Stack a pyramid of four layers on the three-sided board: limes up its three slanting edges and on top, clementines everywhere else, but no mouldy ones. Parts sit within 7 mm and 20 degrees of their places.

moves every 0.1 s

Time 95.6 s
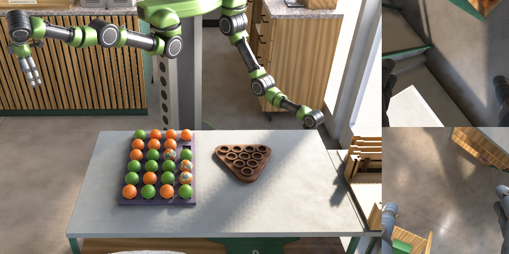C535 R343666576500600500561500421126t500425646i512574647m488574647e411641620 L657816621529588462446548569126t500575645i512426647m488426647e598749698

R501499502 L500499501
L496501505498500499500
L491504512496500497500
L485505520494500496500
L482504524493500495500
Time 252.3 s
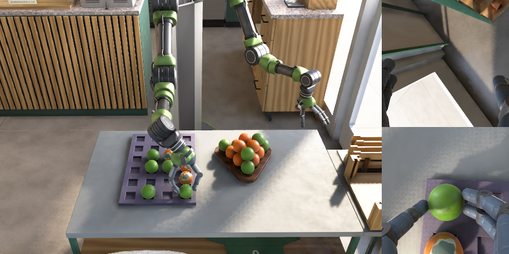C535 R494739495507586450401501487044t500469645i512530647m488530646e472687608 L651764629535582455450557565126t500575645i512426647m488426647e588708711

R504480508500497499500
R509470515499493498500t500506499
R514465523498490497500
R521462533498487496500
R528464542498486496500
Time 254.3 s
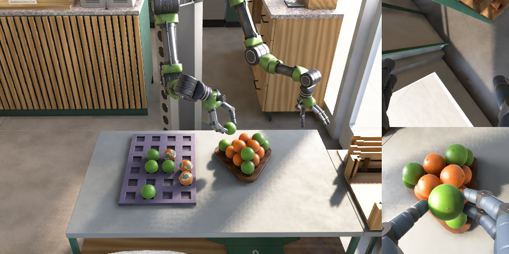C535 R536713554552576461429513431043t500470645i512530647m488530646e479712640 L651764629535582455450557565126t500575645i512426647m488426647e588708711

hold
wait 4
R499499500
hold
R499499500
hold
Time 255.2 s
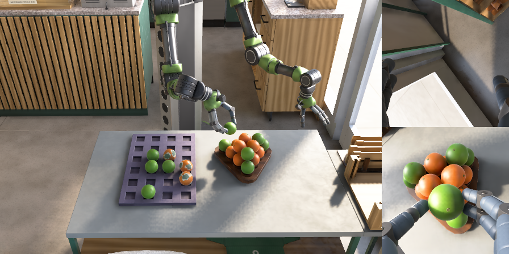C535 R537713555552576461429513431043t500470645i512530647m488530646e479712640 L651764629535582455450557565126t500575645i512426647m488426647e588708711

hold
R502512499
R505525498
R506532498
R506531498
R504523499499500499500
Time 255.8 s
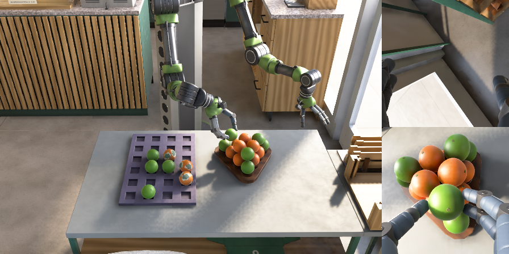C535 R538721553552576461429513431043t500470645i512530647m488530646e479713642 L651764629535582455450557565126t500575645i512426647m488426647e588708711

R503515500
hold
hold
hold
hold
Rt500504499i500496499m500496499
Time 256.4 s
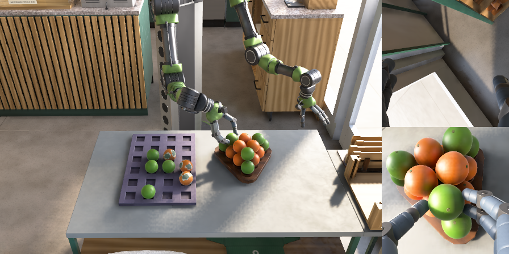C535 R539725553553575460429513431043t500470645i512530647m488530646e479713643 L651764629535582455450557565126t500575645i512426647m488426647e588708711

R499497501t500501500i500499500m500499500
R498492501t500499500i500501500m500501500
R495486501501502501500t500498500i500502500m500502500
R489479499502507502500t500497500i500504500m500504500
R481474494504513503500t500495500i500505500m500505500
R469476484505518503500t500493500i500506500m500506500
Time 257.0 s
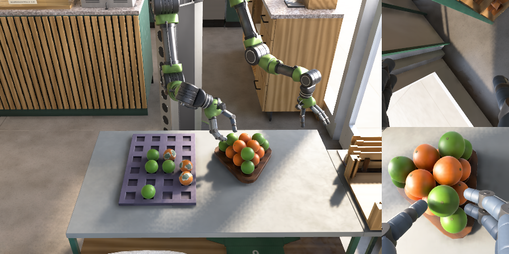C535 R536720553549577459425513435051t500466645i512534647m488534646e479713642 L651764629535582455450557565126t500575645i512426647m488426647e588708711

R458480474506520503500m500504500
R449488465506521504500
R446495461507521504500
R445500458506521504500
R445503457506521504500
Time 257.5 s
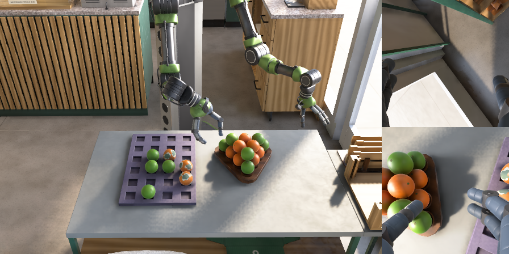C535 R519716541535582455411514457060t500461645i512538647m488537646e475710635 L651764629535582455450557565126t500575645i512426647m488426647e588708711

R445506457506522504500
R445507456506522504500
R446508456506521505500
R446507456506521505500
R446507456506521505500
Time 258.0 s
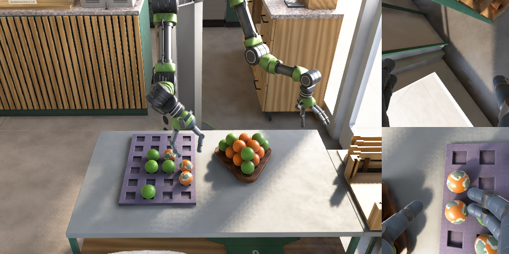C535 R497719523517588455402512486060t500461645i512538647m488538646e470703625 L651764629535582455450557565126t500575645i512426647m488426647e588708711

R446508457506522504500
R446509457506521504500
R446509457506521504500
R449510459505521505500
R453510462505521505500
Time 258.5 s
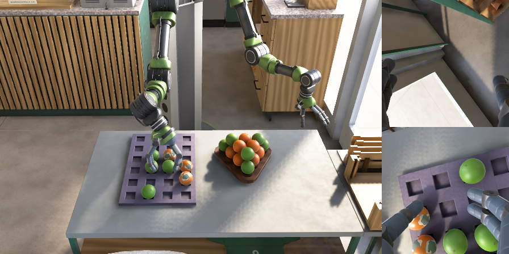C535 R473723504498592462402506518060t500461645i512538647m488538646e464692612 L651764629535582455450557565126t500575645i512426647m488426647e588708711

R461510469505519504500
R469509476504515503500
R480506485502510502500
R489503493
hold
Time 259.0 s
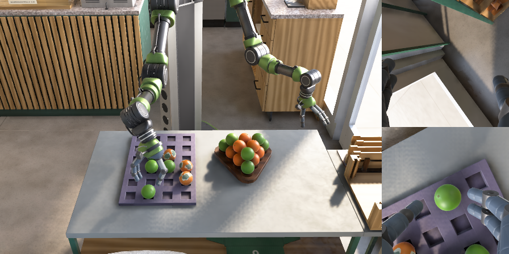C535 R461727494488594468407500537060t500461645i512538647m488538646e462682604 L651764629535582455450557565126t500575645i512426647m488426647e588708711

R499499501500501501500
hold
hold
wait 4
R501498501
hold
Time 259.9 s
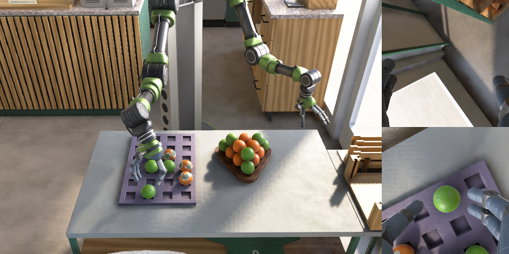C535 R461727494487594469407500538060t500461645i512538647m488538646e462682604 L651764629535582455450557565126t500575645i512426647m488426647e588708711

hold
hold
R500512502
R500524503
R500532503
R500531503
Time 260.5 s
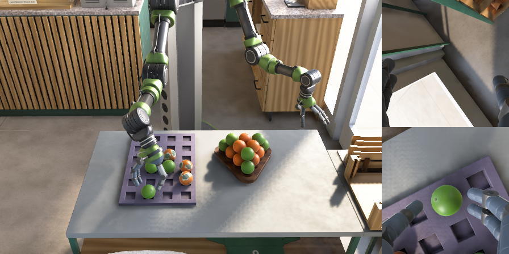C535 R461734494487594469407500538060t500461645i512538647m488538646e462682605 L651764629535582455450557565126t500575645i512426647m488426647e588708711

R500524502
R500516502
R500508502
hold
hold
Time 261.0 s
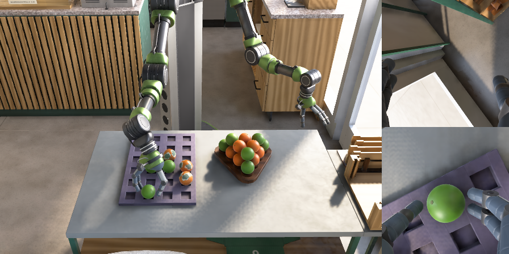C535 R461740494487594469407500538060t500461645i512538647m488538646e462682605 L651764629535582455450557565126t500575645i512426647m488426647e588708711

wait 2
Rt500505500i500495500m500495500
hold
Rt500505500i500495500m500495500
Rt500505500i500495500m500495500
Rt500505500i500495500m500495500
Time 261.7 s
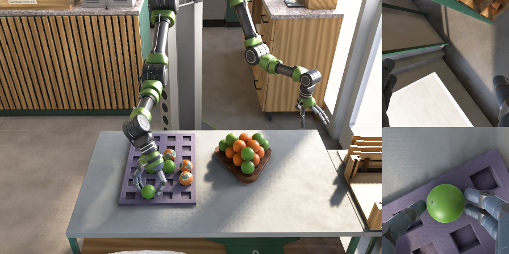C535 R461740495487594469407500538049t500466645i512533647m488532646e462683605 L651764629535582455450557565126t500575645i512426647m488426647e588708711

Rt500505500i500495500m500495500
Rt500501500i500499500m500499500
Rt500504499i500496499m500497499
Rt500507498i500495498m500496499
hold
R502493502t500507499i500494499m500495499
R505484504
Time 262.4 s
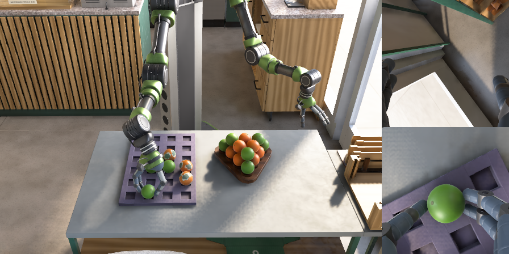C535 R461740495487594469407500538045t500469645i512531646m488531646e462683605 L651764629535582455450557565126t500575645i512426647m488426647e588708711

R514475509500500499500
R524469515501501499500
R536467521502501499500
R546467527503502499500
R554468530
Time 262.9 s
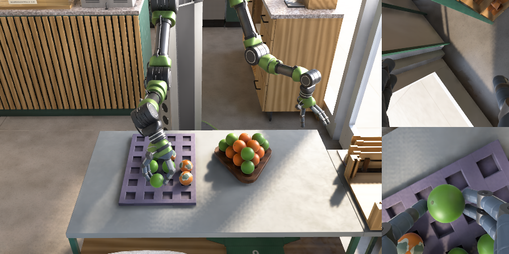C535 R471729500488595470408500539045t500469645i512531647m488530646e466689609 L651764629535582455450557565126t500575645i512426647m488426647e588708711

R558471533503502499500
R560473534503501498500
R561475535503501498500
R561475535503501498500
R561477535503502499500
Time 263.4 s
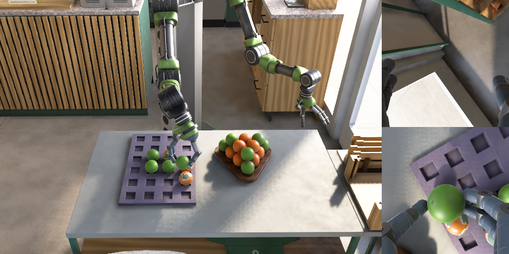C535 R494719513489596474408501540045t500469645i512531647m488530646e477695615 L651764629535582455450557565126t500575645i512426647m488426647e588708711

R561476535503502499500
R562477535
R562477535502501499500
R562477535503501498500
R561477535503502498500
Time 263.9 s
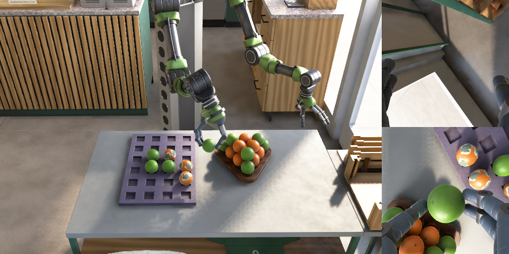C535 R519710526490597477409500542045t500469645i512531647m488530646e488697619 L651764629535582455450557565126t500575645i512426647m488426647e588708711

R561478535503502498500
R562479535
R563480535503501499500
R561484534503501499500
R558488533503501498500
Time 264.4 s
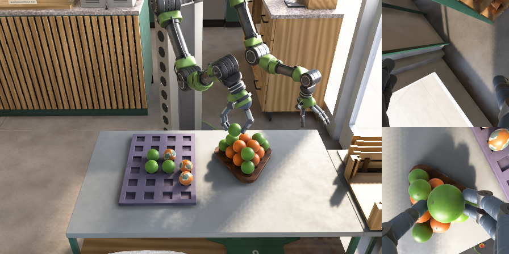C535 R541703538491598481410500544045t500469645i512531647m488530646e500695622 L651764629535582455450557565126t500575645i512426647m488426647e588708711

R551493529503501498500
R543498525
R531501518501501499500
R518502511
hold
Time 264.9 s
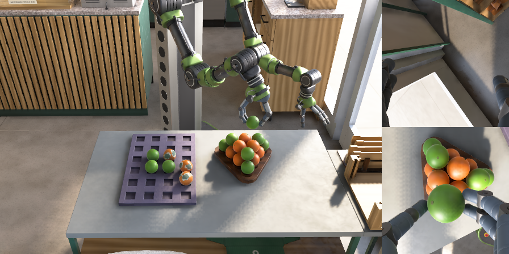C535 R560702548492598484411501545045t500469645i512531647m488530646e508694625 L652764629535582455450557565126t500575645i512426647m488426647e588709711

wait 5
R499499501
hold
hold
R499513501
R499526501
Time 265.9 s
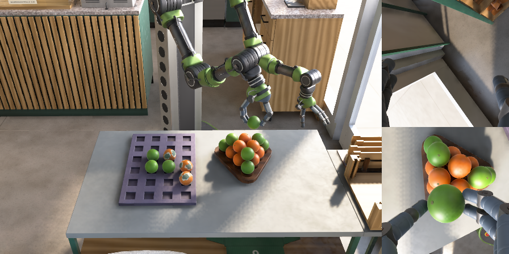C535 R561703548493598484411501545045t500469645i512531647m488530646e508694626 L652764629535582455450557565126t500575645i512426647m488426647e588709711

R499533502501500500500
R499531501
R499524501
R499515501
R500508501
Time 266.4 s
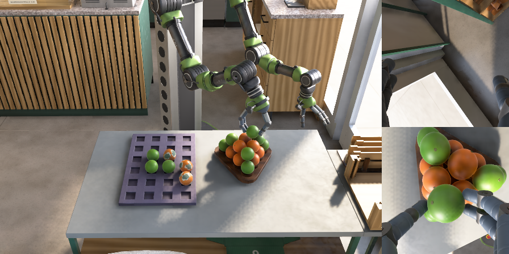C535 R561714548493599485411500545045t500469645i512531647m488530646e506698629 L652764629535582455450557565126t500575645i512426647m488426647e588709711

hold
hold
hold
hold
R499498501500500501500t500503500i500497500m500497500
R499496501t500501500i500500501m500500501
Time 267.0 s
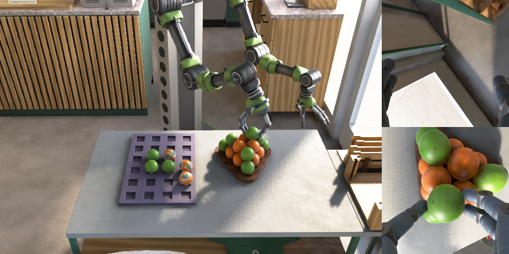C535 R561715548492599485411500545045t500468646i512531647m488530646e506698629 L652764629535582455450557565126t500575645i512426647m488426647e588709711

R499491502t500499500i500502500m500502500
R499485502500501500500t500497500i500503500m500503500
R495475502501502499500t500496500i500504499m500504499
R487468502502502499500t500493500i500506500m500506500
R468470501502503498500
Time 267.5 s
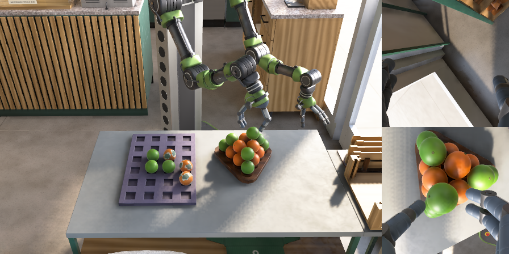C535 R559708549492599486412500547056t500463646i512536647m488536647e506697627 L652764629535582455450557565126t500575645i512426647m488426647e588709711

R449478500503503498500
R434491499503503498500m500502500
R427501498503503499500
R425510498503503499500
R425514497503503499500
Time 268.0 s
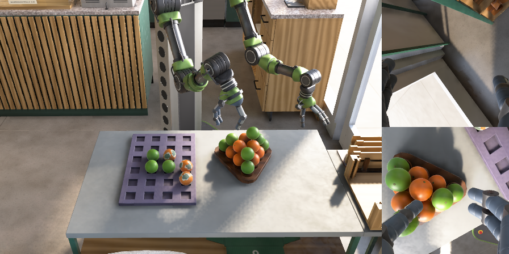C535 R533706548494599490414500551061t500460646i512538647m488538647e495701627 L651764629535582455450557565126t500575645i512426647m488426647e588709711

R425517497503503499500
R425518497503504499500
R425519498503504499500
R425519498502504499500
R426520498502503499500
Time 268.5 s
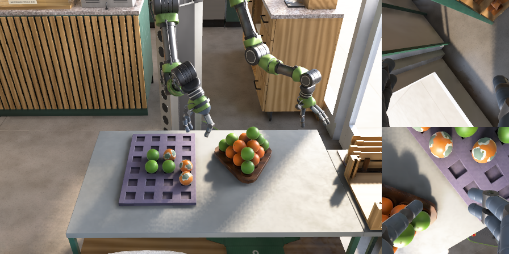C535 R503713547496600494416500555061t500460646i512538647m488539647e480706630 L651764629535582455450557565126t500575645i512426647m488426647e588708711

R426519498503503498500
R426520498503503498500
R426520497503503499500
R430520497502503499500
R435519498502503499500
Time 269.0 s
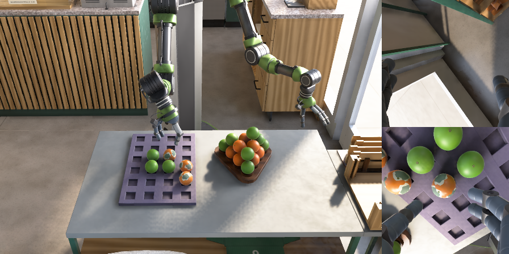C535 R477721545498600498418500558061t500460646i512538647m488539647e468708632 L651764629535582455450557565126t500575645i512426647m488426647e588708711

R445517499502503499500
R456514500502503499500
R472509500
hold
hold
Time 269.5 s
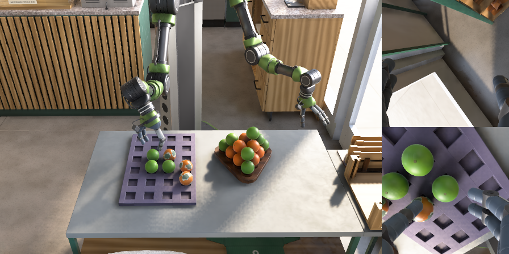C535 R461727545500600500420500560061t500460646i512538647m488539647e461708632 L651764629535582455450557565126t500575645i512426647m488426647e588708711

hold
hold
R500512501
R501525501
R501533501
R501532501
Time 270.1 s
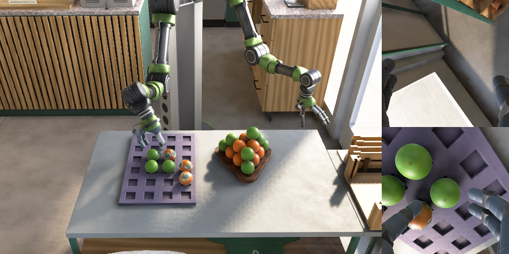C535 R460733545500600500420500560061t500460646i512538647m488539647e462709634 L651764629535582455450557565126t500575645i512426647m488426647e588708711

R500525501
R500517501
hold
hold
hold
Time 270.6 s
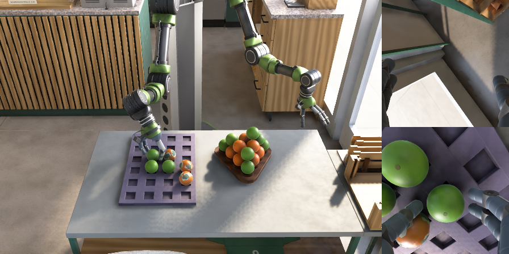C535 R460740545500600500420500560061t500460646i512538647m488539647e462710636 L651764629535582455450557565126t500575645i512426647m488426647e588708711

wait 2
Rt500505500i500495500m500495500
hold
Rt500505500i500495500m500495500
Rt500505500i500494500m500495500
Rt500505500i500494500m500495500
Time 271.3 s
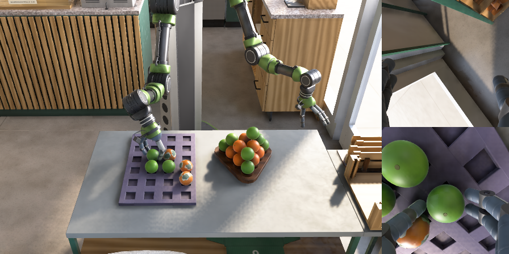C535 R460740545500600500420500560052t500465646i512534647m488534647e462710636 L651764629535582455450557565126t500575645i512426647m488426647e588708711

Rt500505500i500494500m500495500
R500499501t500499500i500499500m500495500
Rt500503499i500497499m500498499
Rt500507498i500494498m500496499
Rt500509498
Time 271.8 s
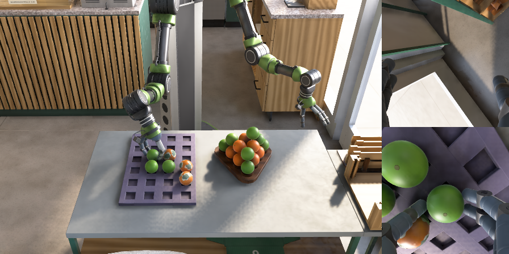C535 R460740545500600500420500560046t500467645i512530647m488530647e462710636 L651764629535582455450557565126t500575645i512426647m488426647e588708711

R501494501m500496499
R501484501500499500500t500507499m500495499
R506473500500498500500i500494499
R515464499500497500500
R529461498500496500500
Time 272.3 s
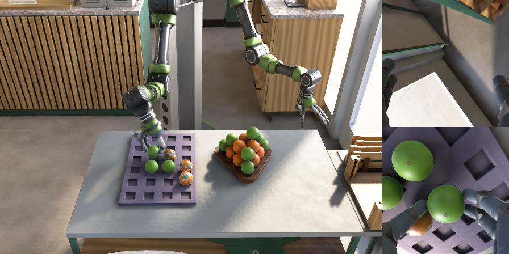C535 R462734544500600500419500559045t500469645i512530647m488530646e462709634 L651764629535582455450557565126t500575645i512426647m488426647e588708711

R543460497500496500500
R553463496500496500500
R559466495500495500500
R562470494500495499500
R564473494500495499500
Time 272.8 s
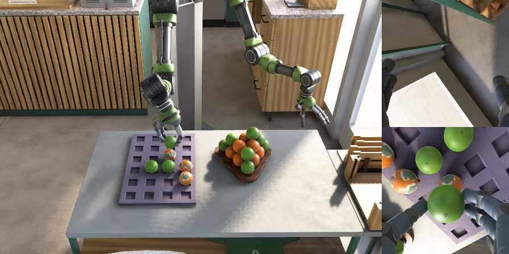C535 R482720542499600500416499554045t500469645i512530647m488530646e469705627 L651764629535582455450557565126t500575645i512426647m488426647e588708711

R566475495500495499500
R566476495500495500500
R567477495500495500500
R567477494500495500500
R566478494500496499500
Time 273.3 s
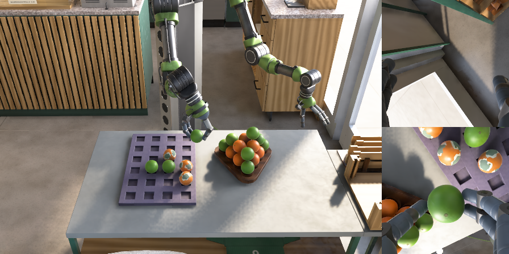C535 R505712539499600500413499549045t500469645i512530647m488530646e481699621 L651764629535582455450557565126t500575645i512426647m488426647e588708711

R567478494499495499500
R567479494499495499500
R567480494499495500500
R566483495500495500500
R563487495500495500500
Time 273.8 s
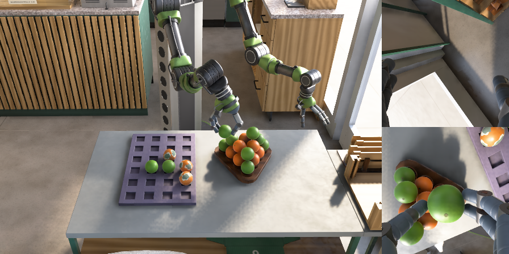C535 R534703536499600500409499542045t500469645i512530647m488530646e494690614 L651764629535582455450557565126t500575645i512426647m488426647e588708711

R556493496500496499500
R546498497499496499500
R533501498
R519501499
hold
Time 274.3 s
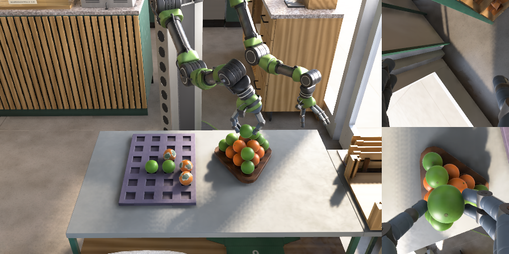C535 R551702534500600500407500538045t500469645i512530647m488530646e503683612 L652764629535582455450557565126t500575645i512426647m488426647e587709711

hold
hold
hold
R502512504
R504524506
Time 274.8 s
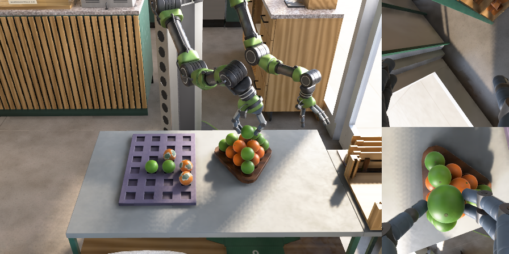C535 R553704534500600500407500538045t500469645i512530647m488530646e503684612 L651764629535582455450557565126t500575645i512426647m488426647e588709711

R504532508
R504530507
R502523506
R501515505
hold
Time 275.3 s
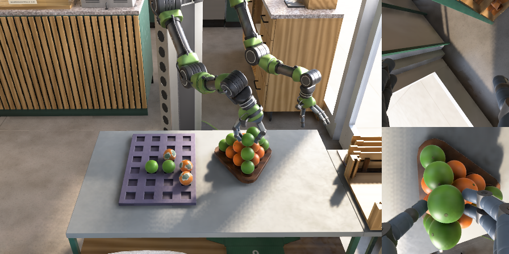C535 R554715536500600500407500538045t500469645i512530647m488530646e502688616 L652764629535582455450557565126t500575645i512426647m488426647e588709711

R500502502
R500500501
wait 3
R500498501t500503500i500497500m500497500
R499496501t500499500i500499500m500499500
R498492501t500499500i500502500m500502500
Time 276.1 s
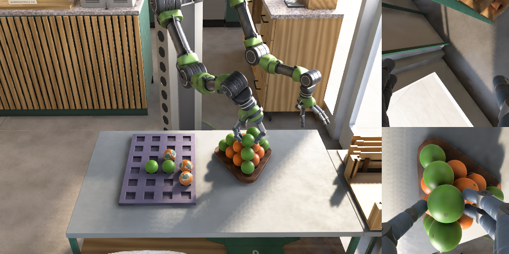C535 R554715536500600500407500538046t500468645i512531647m488531647e502689616 L651764629535582455450557565126t500575645i512426647m488426647e588709711

R495486501t500497500i500503500m500503500
R489477500500501499500t500497500i500504500m500504500
R481470500500502498500t500494500i500507500m500507500
R465470498499503497500
R450474497499503497500m500504500
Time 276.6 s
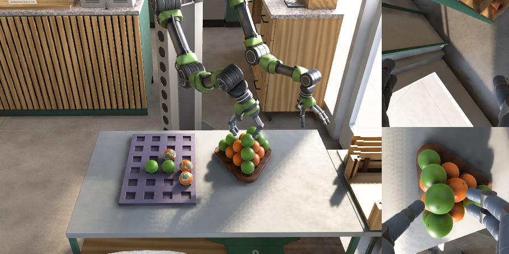C535 R549707536502600499408502539058t500462645i512537647m488537647e500688615 L652764629535582455450557565126t500575645i512426647m488426647e588709711

R437484496499503497500t500498500
R430494496499503498500
R428503496499503498500
R427508496499503498500
R428512496499503497500
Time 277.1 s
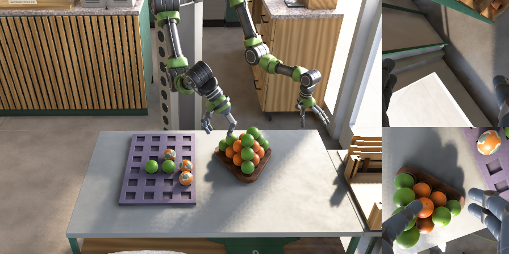C535 R523704534506600497410506543061t500460645i512539647m488538647e486694615 L651764629535582455450557565126t500575645i512426647m488426647e588709711

R428514496499503497500
R428516495498503497500
R428517496498503498500
R428517496498504498500
R429518496499504498500
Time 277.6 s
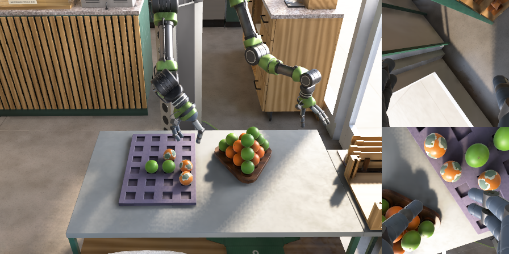C535 R494711532509599495412511547061t500460645i512539647m488538647e472698619 L651764629535582455450557565126t500575645i512426647m488426647e588708711

R430520496499503497500
R431522496499503497500
R435524496498503497500
R441524497498503497500
R452524498498503498500
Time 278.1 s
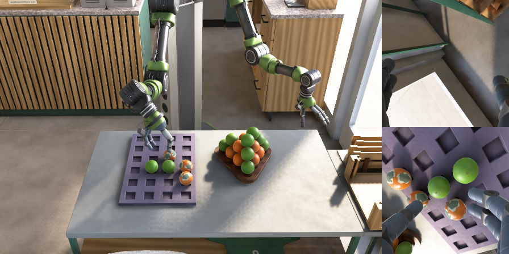C535 R468720529514599493415515550061t500460645i512539647m488538647e460700621 L651764629535582455450557565126t500575645i512426647m488426647e588708711

R463522499
R477516500499502499500
hold
hold
hold
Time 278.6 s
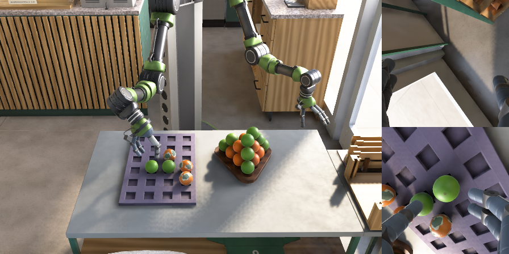C535 R458726529515598491416518552061t500460645i512539647m488538647e456700623 L651764629535582455450557565126t500575645i512426647m488426647e588708711

hold
R502512500
R504524500
R505531499500500501500
R505530499
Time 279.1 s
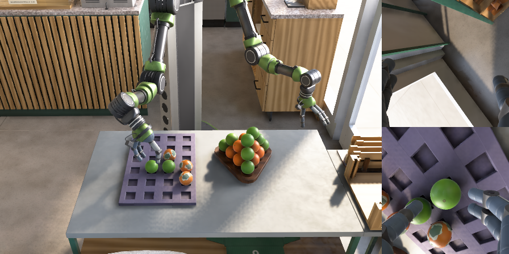C535 R459733528515599491416517552061t500460645i512539647m488538647e456701624 L651764629535582455450557565126t500575645i512426647m488426647e588708711

R504523500
R503516500
hold
hold
hold
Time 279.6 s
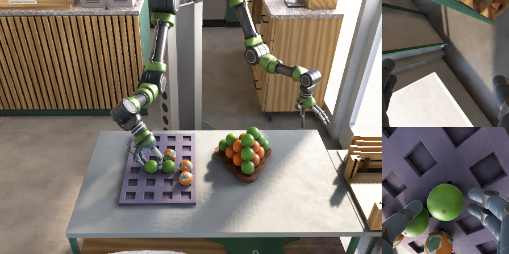C535 R460739528514599491416517552061t500460645i512539647m488538647e457702625 L651764629535582455450557565126t500575645i512426647m488426647e588708711

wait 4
R501498502
hold
hold
hold
Rt500504500i500496500m500496500
Rt500505500i500495500m500495500
Rt500505500m500495500
Rt500505500i500495500m500495500
